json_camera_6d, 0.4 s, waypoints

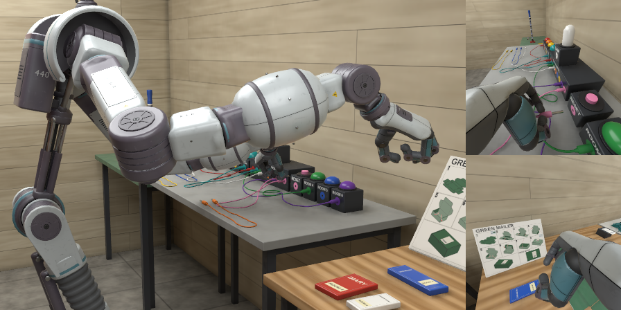R 389 19 1324, 11 79 61, 97 4 -22, 10, tips 24 37 133, 26 80 135, 9 54 92. L 168 95 2210, 42 84 35, 57 6 -82, 0, tips 25 -43 133, 28 -70 135, 9 -56 79. Base. Camera 553, -1 -98 -17
{"right": {"position": [0.389, 0.019, 1.324], "rotation": [0.199, -0.617, 0.762, 0.974, 0.036, -0.225], "gripper": 0.010, "thumb": [0.024, 0.037, 0.133], "index": [0.026, 0.080, 0.135], "middle": [0.009, 0.054, 0.092]}, "left": {"position": [0.168, 0.095, 2.210], "rotation": [0.708, -0.541, 0.454, 0.569, 0.056, -0.820], "gripper": 0.000, "thumb": [0.025, -0.043, 0.133], "index": [0.028, -0.070, 0.135], "middle": [0.009, -0.056, 0.079]}, "base": [0.000, 0.000, 0.000]}

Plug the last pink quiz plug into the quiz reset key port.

{"right": {"position": [0.389, 0.019, 1.324], "rotation": [0.191, -0.618, 0.763, 0.976, 0.036, -0.216], "gripper": 0.011, "thumb": [0.024, 0.036, 0.133], "index": [0.025, 0.080, 0.135], "middle": [0.009, 0.054, 0.092]}, "left": {"position": [0.182, 0.129, 2.249], "rotation": [0.701, -0.545, 0.460, 0.579, 0.060, -0.813], "gripper": 0.000, "thumb": [0.026, -0.052, 0.129], "index": [0.028, -0.063, 0.132], "middle": [0.009, -0.056, 0.079]}, "base": [0.000, 0.000, 0.000]}
